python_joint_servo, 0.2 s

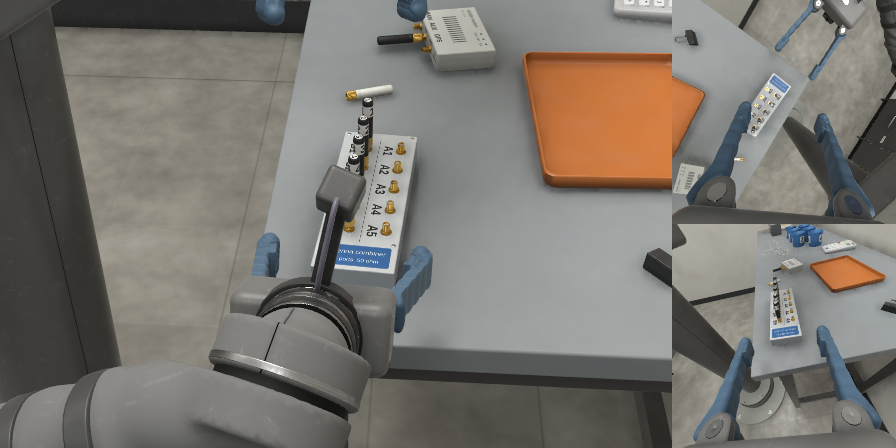R joints 24 31 -20 102 -115 115 -105, 425 -89 76, -28 86 -43, 95 31 0, 100. L joints 126 38 -109 133 -91 66 -152, 364 38 220, 11 -32 -94, -71 -69 15, 100. Camera 694 -627 604, -35 69 -63, 90 45 -1
right.servo_j([0.426, 0.534, -0.344, 1.774, -2.010, 2.002, -1.825])
right.gripper.move(0.100)
left.servo_j([2.198, 0.656, -1.895, 2.326, -1.583, 1.149, -2.644])
left.gripper.move(0.100)

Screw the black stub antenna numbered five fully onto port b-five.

right.servo_j([0.463, 0.567, -0.327, 1.770, -1.976, 2.040, -1.824])
left.servo_j([2.206, 0.703, -1.877, 2.341, -1.563, 1.142, -2.668])
